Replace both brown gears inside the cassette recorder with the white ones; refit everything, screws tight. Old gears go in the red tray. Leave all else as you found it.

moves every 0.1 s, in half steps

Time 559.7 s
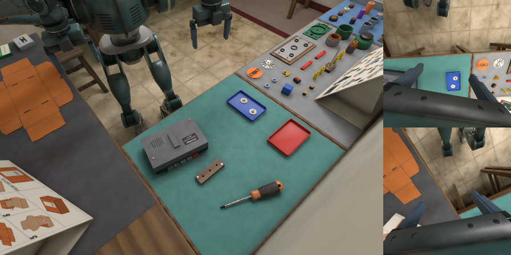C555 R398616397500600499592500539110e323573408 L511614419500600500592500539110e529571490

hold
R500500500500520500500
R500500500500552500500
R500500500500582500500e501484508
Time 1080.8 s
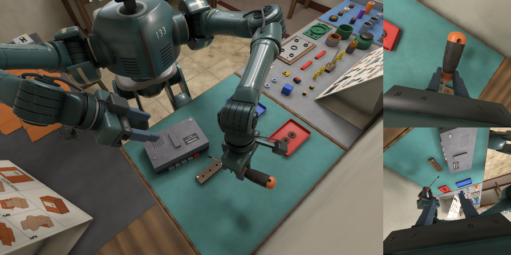C555 R472598317562574524459506591055e371560340 L529639305517598487446498416026e544580382

L517508489505462507500
L518508491505460509500
L518508491505460509500
L515508490504462509500
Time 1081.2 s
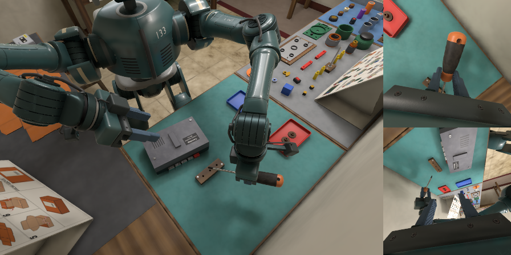C555 R472598317563574524459506591055e371560340 L533640303513599495472499404026e541583379

L515508490503462507500
L515508490501462508500
L514510491501462508500
L512512491502462510500
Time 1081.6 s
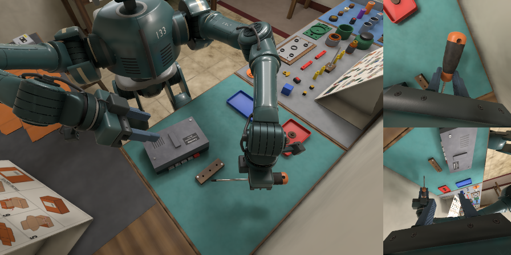C555 R472598317563574524459506591055e371560340 L536642301508600499499499400026e538587376

L512514491502462510500
L510514492499462509500
L512520491498468507500
L514530491498474505500
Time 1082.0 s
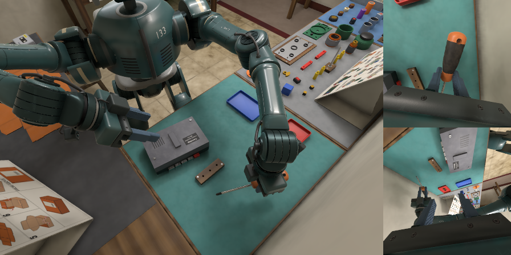C555 R472598317563574524459506591055e371560340 L538646299501600501526500403026e536591374

L514556491500486504500
L512578491
L507580495500500500500
L501566497
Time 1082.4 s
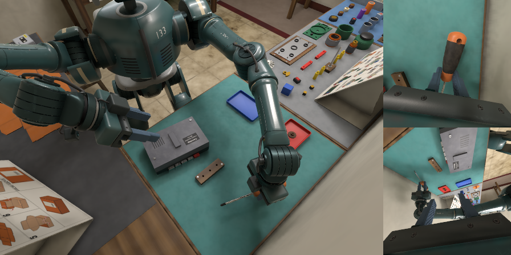C555 R472598317562574524459505591055e371560340 L540660298499600501532501405026e536599372

L500546500
L500530500
L500514500
L500506500
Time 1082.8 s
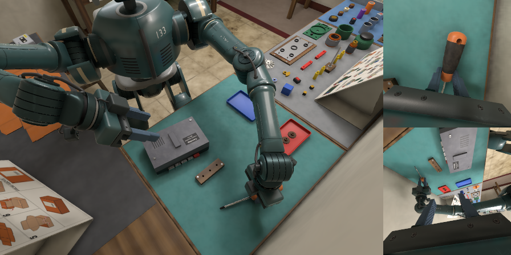C555 R472598317563574524459506591055e371560340 L540666297500600500532500405026e536602372

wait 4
R501500497
hold
hold
hold
L500504500
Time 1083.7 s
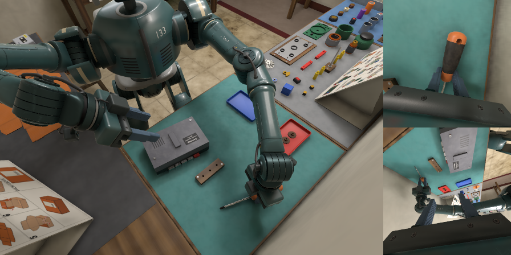C555 R472598317563574524459506591055e371560340 L540666297499600500532500405026e536602372

L500502500500500500529
hold
hold
L500498500
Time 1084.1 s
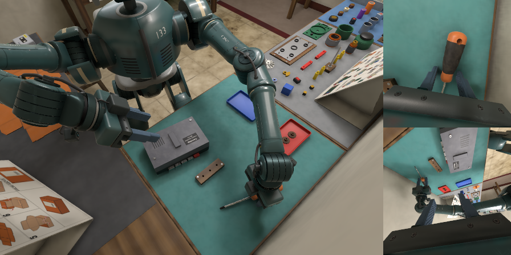C555 R472598317563574524459506591055e371560340 L540666297500600500532500405050e536602372

hold
hold
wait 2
L500478500
L500454500
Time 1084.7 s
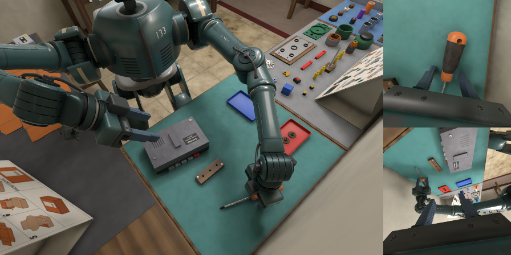C555 R472598317563574524459506591055e371560340 L540665297499600500532500405055e536602372

L500424500
L500408500
L500400500
L500406500
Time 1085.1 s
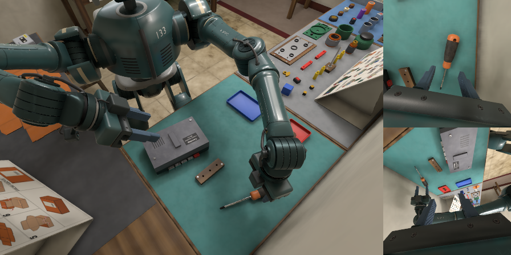C555 R472598317563574524459506591055e371560340 L540647297499600500532500405055e535593372

L500424500
L500448500
L501476502
hold
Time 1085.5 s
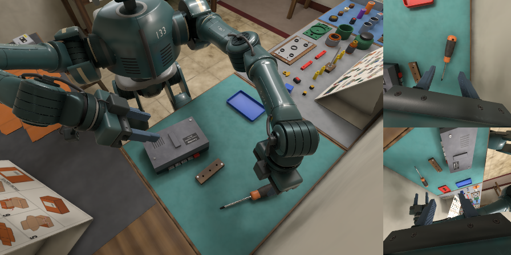C555 R472598317563574524459506591055e371560340 L540635297499600500532500405055e530589371

L500500500
hold
hold
hold
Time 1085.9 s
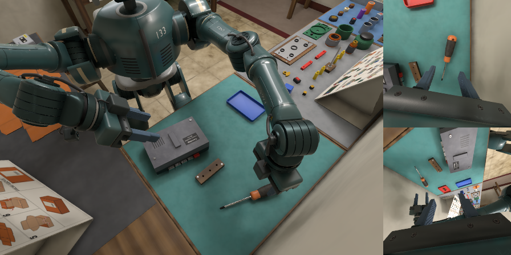C555 R472598317563574524459506591055e371560340 L540635297499600500532500405055e530589371

hold
hold
hold
hold
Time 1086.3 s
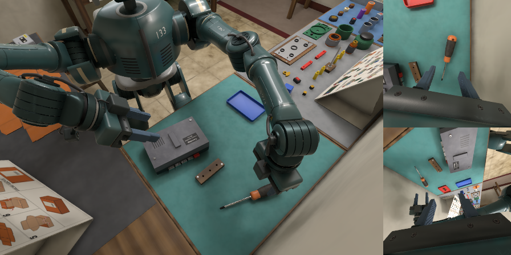C555 R472598317563574524459506591055e371560340 L540635297499600500532500405055e530589371

hold
hold
